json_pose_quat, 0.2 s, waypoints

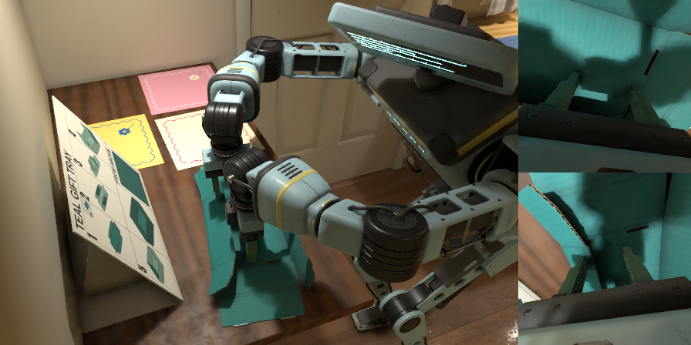R 565 -75 46, -6 1 -100, -99 12 6, 55. L 565 57 15, 0 0 -100, 10 99 0, 76. Base. Camera 768 739 823, -24 -72 -65, -95 30 2
{"right": {"position": [0.565, -0.075, 0.046], "rotation": [0.017, 0.662, -0.749, -0.024], "gripper": 0.055}, "left": {"position": [0.565, 0.057, 0.015], "rotation": [0.001, -0.052, -0.999, 0.000], "gripper": 0.076}, "base": [0.000, 0.000, 0.000]}

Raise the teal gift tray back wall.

{"right": {"position": [0.563, -0.075, 0.037], "rotation": [0.028, 0.663, -0.748, -0.033]}, "left": {"position": [0.566, 0.058, 0.006], "rotation": [0.003, -0.047, -0.999, -0.004]}}
